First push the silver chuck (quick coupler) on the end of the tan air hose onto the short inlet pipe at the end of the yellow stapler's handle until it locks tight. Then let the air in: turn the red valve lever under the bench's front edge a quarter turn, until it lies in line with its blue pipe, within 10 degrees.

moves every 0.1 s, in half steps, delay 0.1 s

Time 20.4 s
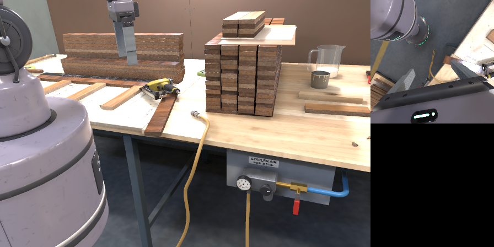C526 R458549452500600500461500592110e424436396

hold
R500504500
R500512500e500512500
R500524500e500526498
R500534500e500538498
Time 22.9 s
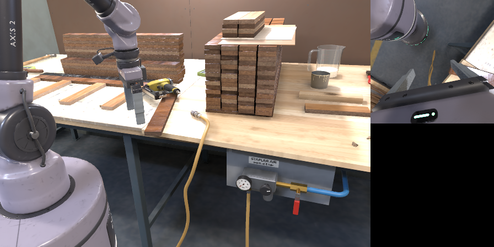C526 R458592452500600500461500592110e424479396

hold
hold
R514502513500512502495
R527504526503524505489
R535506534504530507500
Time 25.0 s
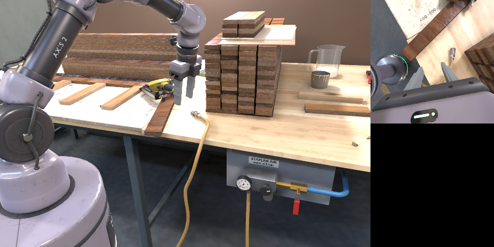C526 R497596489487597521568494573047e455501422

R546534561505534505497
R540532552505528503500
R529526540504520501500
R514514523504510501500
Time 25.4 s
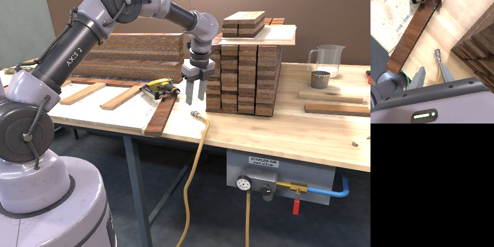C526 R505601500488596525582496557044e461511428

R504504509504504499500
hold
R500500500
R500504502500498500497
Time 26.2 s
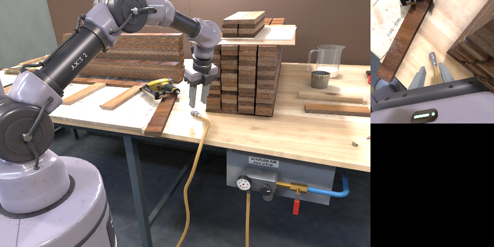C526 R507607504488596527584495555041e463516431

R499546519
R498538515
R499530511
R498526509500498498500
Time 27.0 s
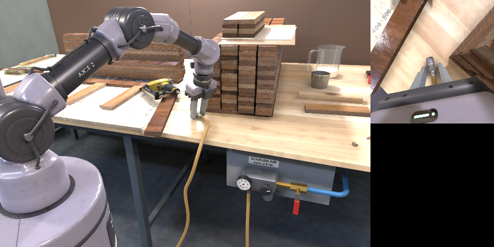C526 R506621510487596526582495558035e465526437

R500500500500500500468
hold
hold
hold
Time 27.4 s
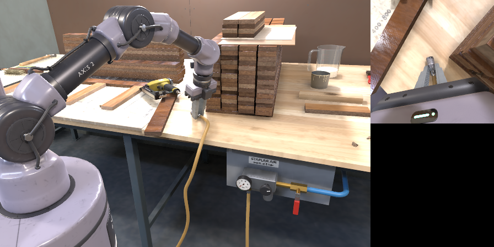C526 R506621509488596527582495557019e465525436

hold
R503482503504502491500
R505464505509506479500
R503454512512508472500
R500458527513508470500
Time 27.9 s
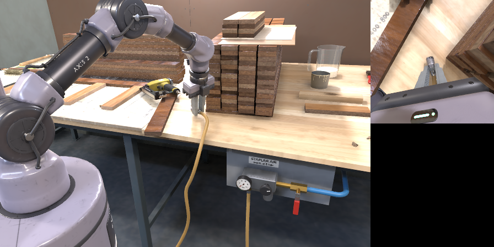C526 R507616510498595532582484554019e462519435

R490472558512508472500
R479486581512508474500
R476496593510508475500
R474500593511506477500
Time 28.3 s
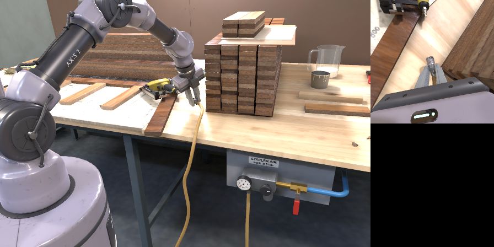C526 R504611524519590539580463547019e453513437

R471506583508504484500
R472510571506502490500
R477512557504500493500
R480510544
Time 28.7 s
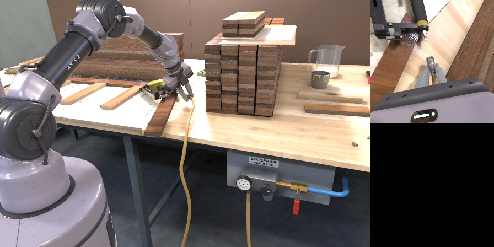C526 R498613540529586542577453543019e447520446

R487506524503500497500
hold
hold
R500500502
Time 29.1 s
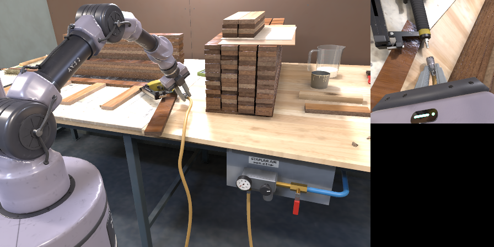C526 R496614544531585543577451542019e445524449

R500500502
hold
hold
hold
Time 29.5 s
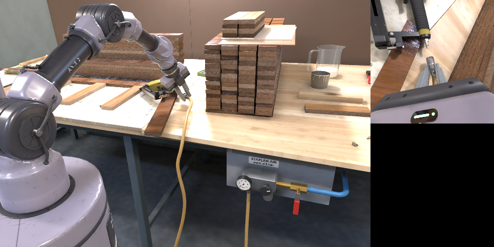C526 R496614544530585543577451542019e445524449

hold
hold
hold
hold
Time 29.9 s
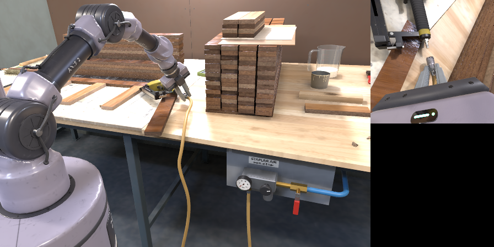C526 R496614544530585543577451542019e445524449

hold
hold
hold
hold
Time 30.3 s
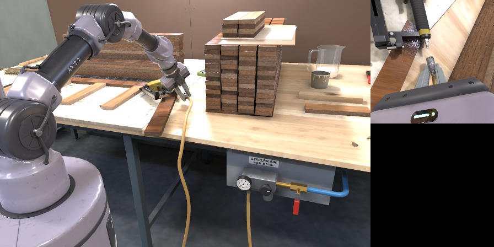C526 R496614544530585543577451542019e445524449

hold
hold
hold
hold
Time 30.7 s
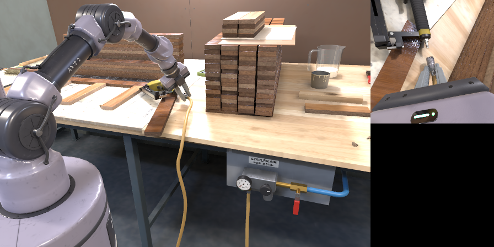C526 R496614544530585543577451542019e445524449

hold
hold
hold
hold
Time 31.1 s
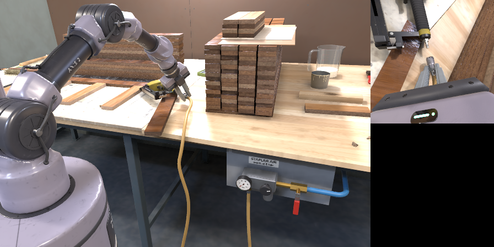C526 R496614544530585543577451542019e445524449

hold
hold
hold
hold
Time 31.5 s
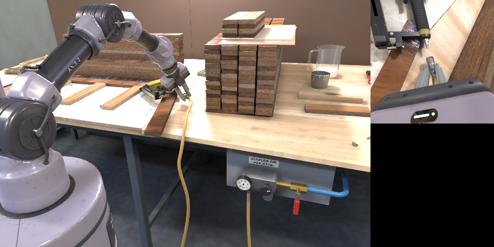C526 R496614544530585543577451542019e445524449

R499500504
R494500516500498500500
R486502528
R487502530
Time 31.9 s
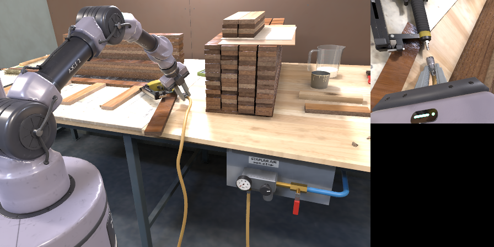C526 R495614547530585543576452543019e445525449

R490502525
R488500526500498500500
R484498529
R483500531
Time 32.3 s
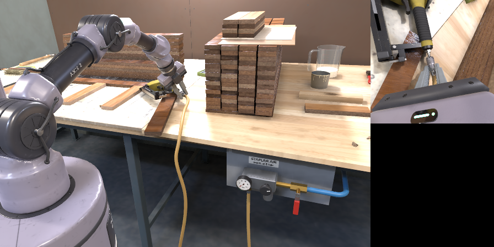C526 R492614552530586542576452543019e443530453

R482500535
R483498533
R485496531
R491496521
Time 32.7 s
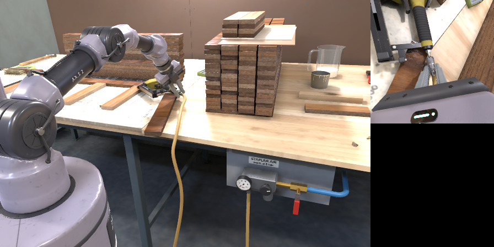C526 R489614558530586542576452543019e442538456

hold
hold
hold
hold
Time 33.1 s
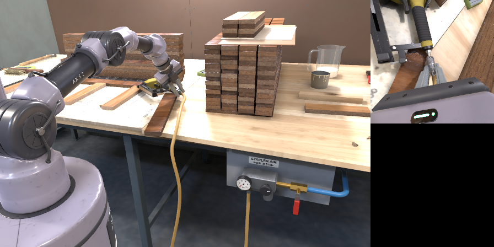C526 R489614559531586542576452543019e441541457

hold
hold
hold
hold
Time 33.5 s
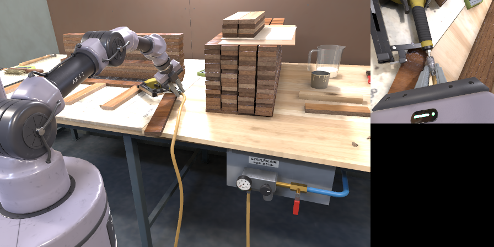C526 R489614559531586542576452543019e441541457

hold
hold
hold
hold
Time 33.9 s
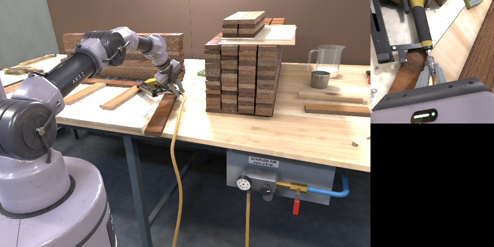C526 R489614559531586542576452543019e441541457

hold
hold
R489500513504494501500
R484500520504490501500
R479500524505488503500
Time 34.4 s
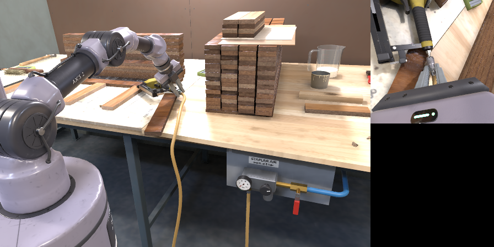C526 R488614560530585543576451544019e441541457

R479500524504488501500
R481500523509490494500
R479502524515492486500
R477500522518492481500
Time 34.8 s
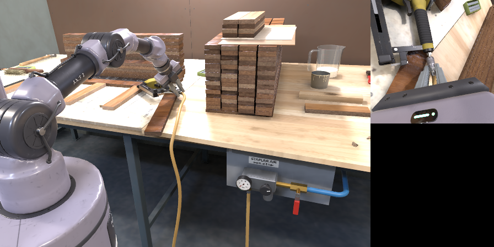C526 R489615562533582546572446544019e441542458

R474498521517490479500
R474498521516488482500
R472498519515488484500
R471500517504490501500
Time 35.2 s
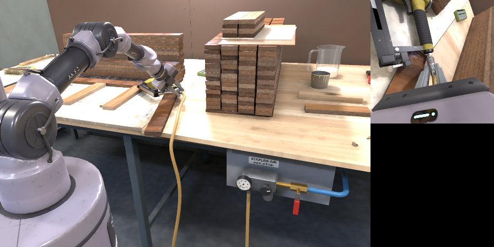C526 R489614563546571554562431538019e437535457

R472500519498490515500
R472500519503490505500
R472500519510490489500
R470500520510488491500
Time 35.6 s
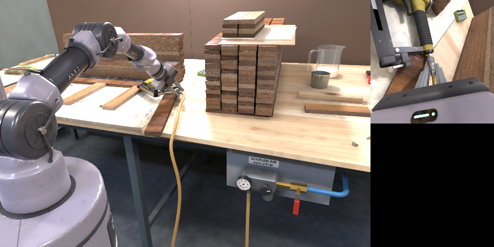C526 R488614564546571553561431538019e436535457

hold
R471500517
hold
hold
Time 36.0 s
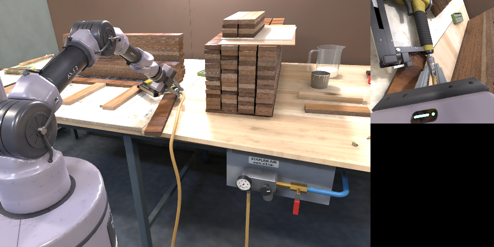C526 R488614564548568555559428537019e435534457

R473500517497492513500
R473502517492492525500
R475502516489492532500
R473500517491494529500
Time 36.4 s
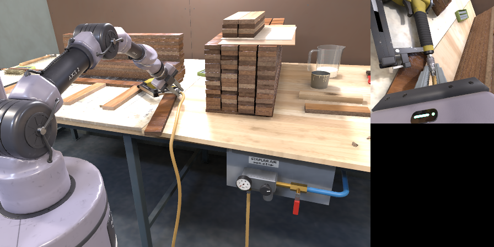C526 R488615564541575552566437541019e437536457

R475500516500494508500
R478500518511492487500
R478498518517490477500
R474498519517488477500
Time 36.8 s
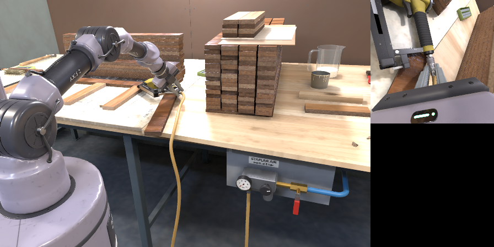C526 R488615564543573553564434539019e437536457

R471498517513488484500
hold
hold
hold
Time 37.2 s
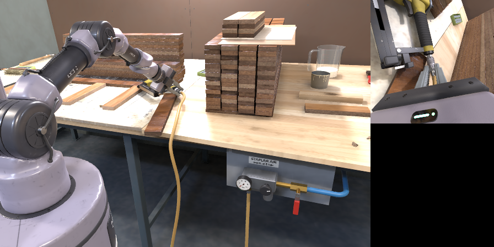C526 R488614564549567556558427536019e435534457

hold
hold
hold
hold
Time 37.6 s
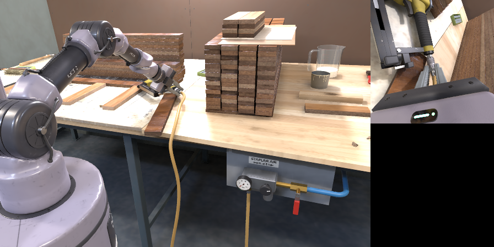C526 R488614564549567556558427536019e435534457

hold
R480500509499494504500
R490496502499496504500
R497494495499498504500
R504494484500500506500
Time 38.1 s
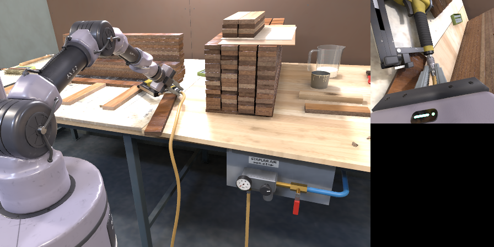C526 R488614564549567556558427537019e435534457

R510496473498502507500
R512496466498502507500
R508498465496502507500
R505498470
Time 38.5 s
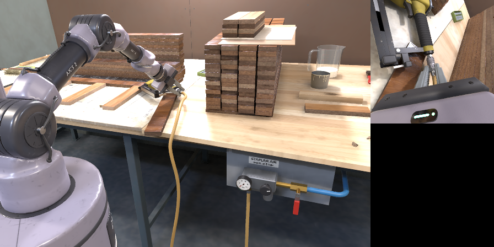C526 R490613560547569555560430537019e437529454

R503498481497502505500
hold
hold
hold
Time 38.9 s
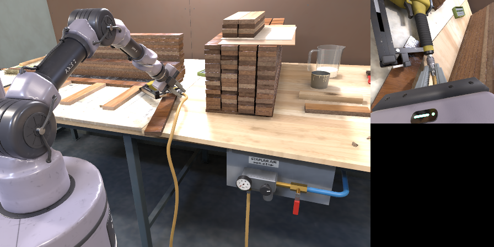C526 R491613556545571554563432538019e438526453

hold
hold
hold
hold
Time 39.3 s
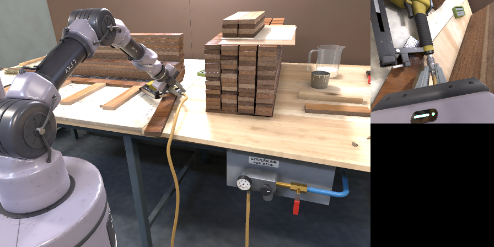C526 R491613556545572553563432538019e438526453

hold
hold
hold
hold
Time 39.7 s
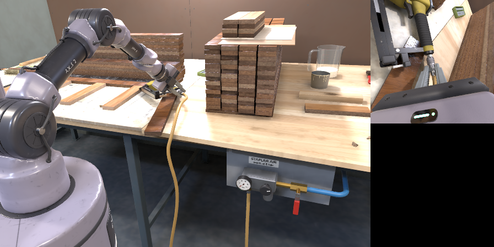C526 R491613556545572553563432538019e438526453

hold
hold
R500498498
hold
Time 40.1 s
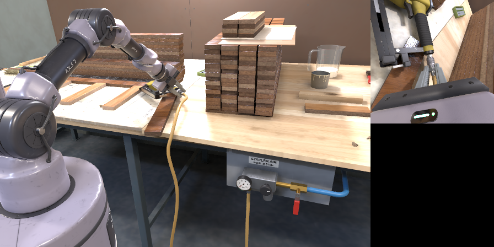C526 R490613556545572553563432538019e438526453

hold
R498498507497502505500
R490500517493502514500
R482502527493502520500
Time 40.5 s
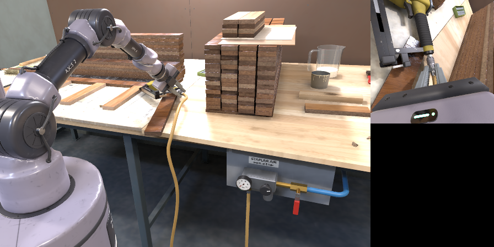C526 R490613557544574551565434539019e438529454

R479504530495500520500
R479502530496498517500
R480502528496496516500
R485502522498494509500
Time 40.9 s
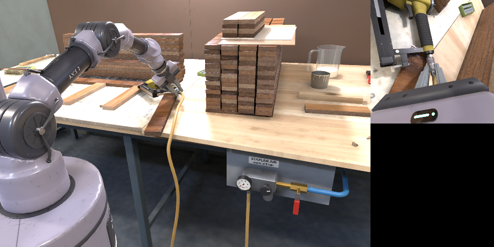C526 R487614562535581548572444541019e439536457

R486502520502492501500
R484502520510492489500
R483502521515492478500
R479500516516490473500
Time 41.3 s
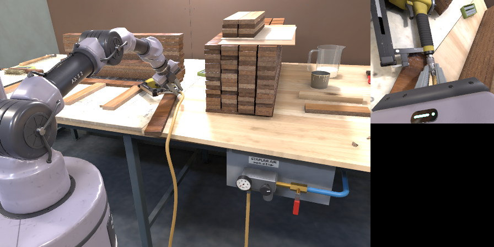C526 R487614564538578550569440541019e437538457

R477500514513488478500
R477500516504490499500
R477502516496492516500
R477502516501492504500
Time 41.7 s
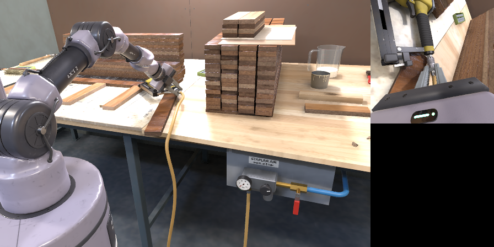C526 R487614565545571554562431539019e436535457

R475500516511492487500
R473500517511490487500
hold
hold
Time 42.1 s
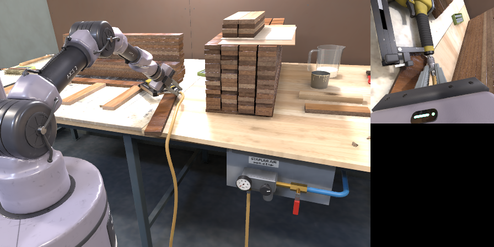C526 R487614564548568556559428536019e435534457

hold
hold
hold
hold
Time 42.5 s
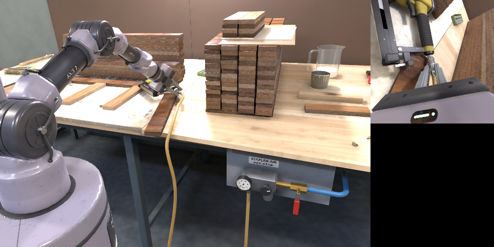C526 R487614564548568556559428536019e435534457

hold
hold
hold
hold
